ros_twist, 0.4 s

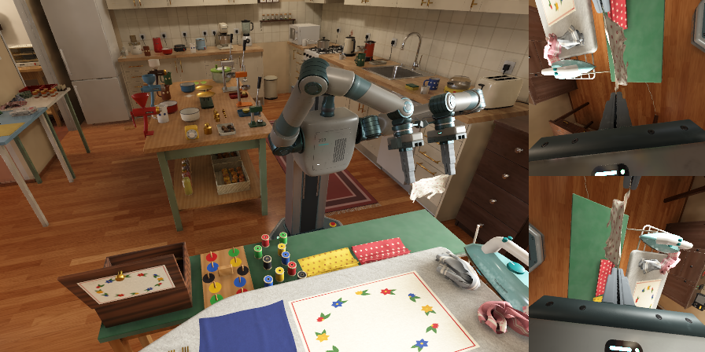R 538 94 1042, 50 0 -86, 86 -1 50, 2. L 540 273 1041, 50 -1 -87, -87 0 -50, 2. Base. Camera 1226 -654 1633, -81 23 -54, 29 96 -3

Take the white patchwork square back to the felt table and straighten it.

right_twist: {linear: {x: 0.000, y: -0.007, z: 0.000}, angular: {x: 0.00, y: 0.00, z: 0.00}}
right_gripper: {position: 0.001}
left_twist: {linear: {x: 0.001, y: 0.007, z: 0.000}, angular: {x: 0.00, y: 0.00, z: 0.00}}
left_gripper: {position: 0.000}
cmd_vel: {linear: {x: 0.000, y: 0.000}, angular: {z: 0.000}}
